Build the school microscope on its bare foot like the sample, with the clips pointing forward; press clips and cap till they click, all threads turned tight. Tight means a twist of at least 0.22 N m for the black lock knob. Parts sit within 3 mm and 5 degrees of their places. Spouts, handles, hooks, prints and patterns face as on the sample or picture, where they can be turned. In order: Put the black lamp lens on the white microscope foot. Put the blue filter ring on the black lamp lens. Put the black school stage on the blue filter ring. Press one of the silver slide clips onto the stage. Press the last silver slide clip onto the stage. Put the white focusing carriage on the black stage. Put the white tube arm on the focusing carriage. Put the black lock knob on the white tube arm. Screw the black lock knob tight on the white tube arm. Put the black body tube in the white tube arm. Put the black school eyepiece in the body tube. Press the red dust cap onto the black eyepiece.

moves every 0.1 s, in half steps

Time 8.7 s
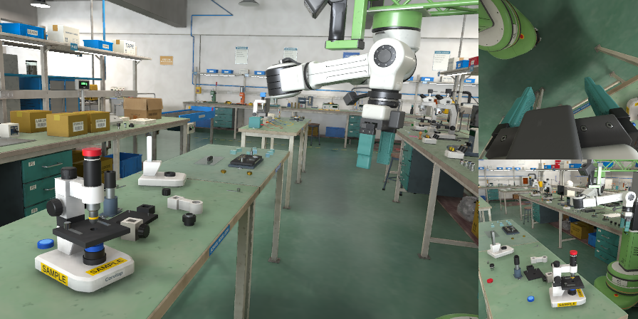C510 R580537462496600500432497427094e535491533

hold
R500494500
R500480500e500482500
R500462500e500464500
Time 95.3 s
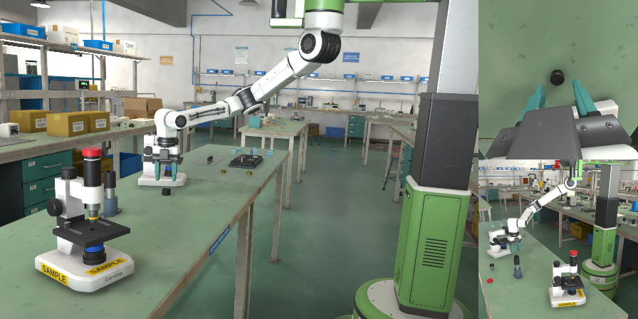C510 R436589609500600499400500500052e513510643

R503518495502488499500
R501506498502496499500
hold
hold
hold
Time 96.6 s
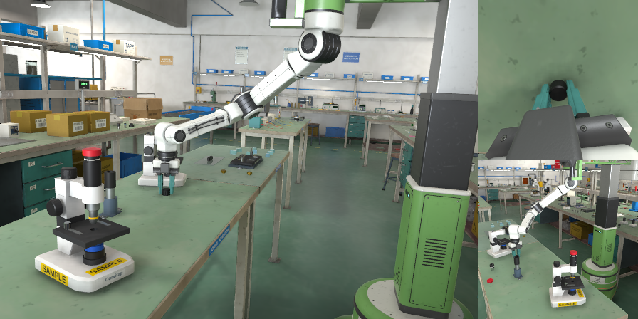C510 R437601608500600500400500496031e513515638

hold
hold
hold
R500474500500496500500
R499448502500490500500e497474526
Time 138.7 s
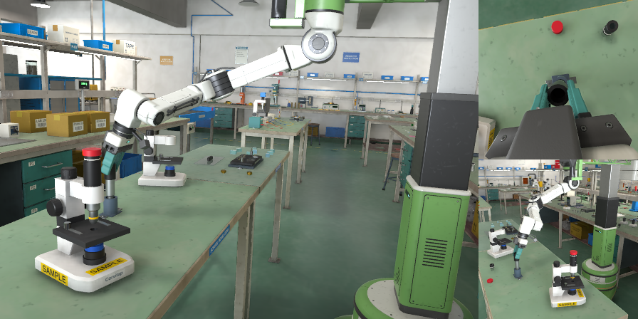C510 R402565548463593508522500598035e484495602

R503414511500502500500e489458533
R508412527500504500500e492458542
R515416552500506500500e502464562
R520424573500508500500e510468576
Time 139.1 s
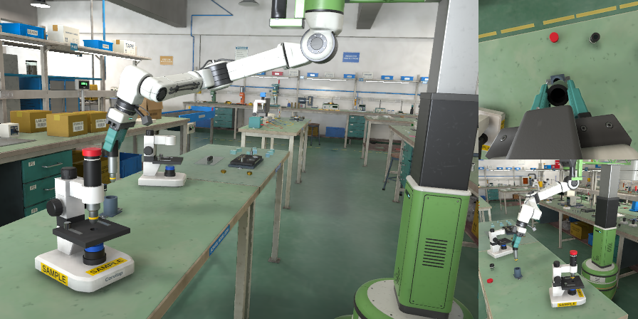C510 R404548553463593509524500597035e483487611

R524434589500508500500
R526444594499508498500
R528452600499508498500e534484586
R528456602500508500500e538480585
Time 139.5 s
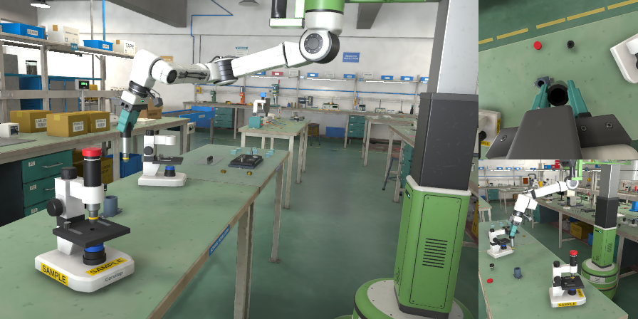C510 R409536572464593511530500595035e488483629

R529460604500508500500e544482583
R529464604502506499500e546486576
R530468606502506499500e551488574
R530472606500508500500e552488568
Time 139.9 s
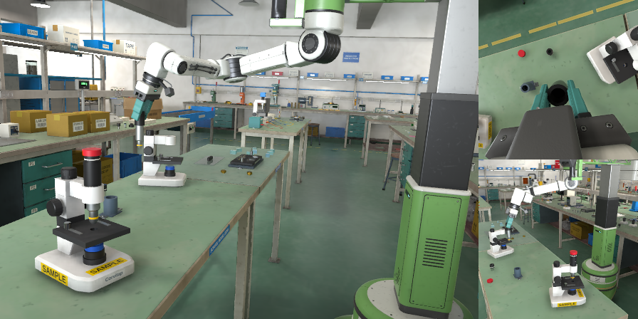C510 R415528594464592513534500594035e498480646

R530474606499508498500e554492563
R530476606499508498500e558492560
R530478608500508500500e561490559
R530482608500506500500e562488554
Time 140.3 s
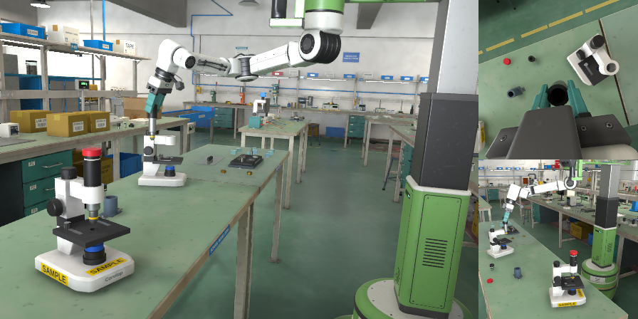C510 R422523617465593515540500592035e511478659

R530486608500506500500e562492548
R530488608500508500500e563494544
R530494606500508500500e560494539
R527498598502506499500
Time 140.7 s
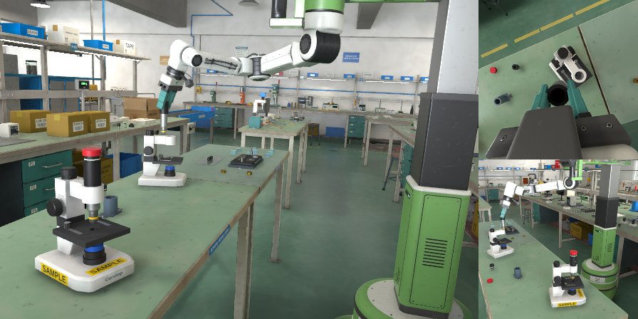C510 R428521639466593516544500590035e524477669

R521502577502506499500
R516504554
R508502527500502500500
R503500510
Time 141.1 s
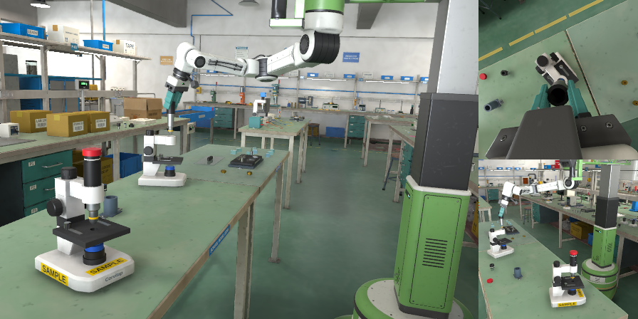C510 R432522652467593518547500588035e531477672

hold
hold
R500504500
R498512501
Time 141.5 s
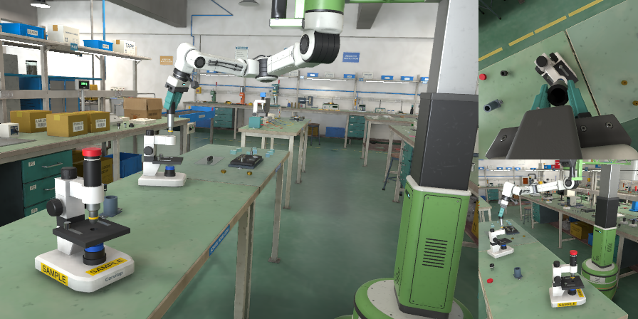C510 R432522652467593518547500588035e531478672

R498526501
R500536500e503516497
R500540500e506516498
R502538499
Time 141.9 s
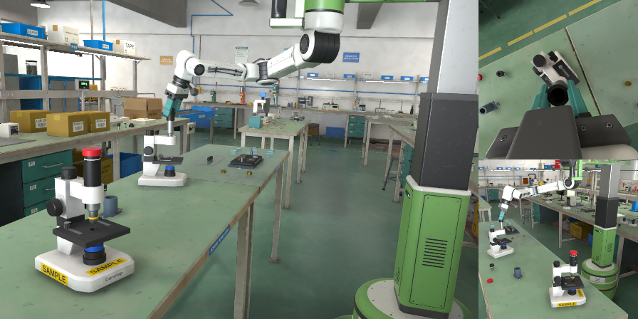C510 R431530652467593518547500588035e531481671

R500532500
R500526500
R500534500
R500544500
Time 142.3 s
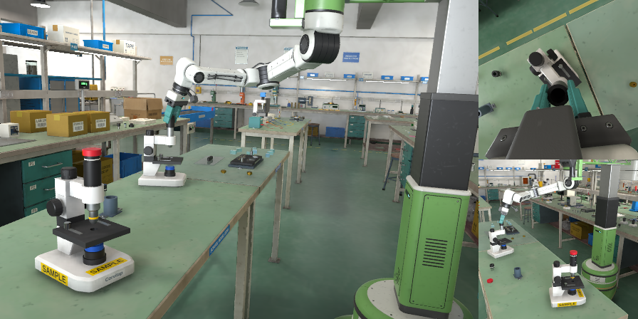C510 R431537652467593518547500588035e531485670

R500544500
R500538500
R500528500e503510497
R500520500
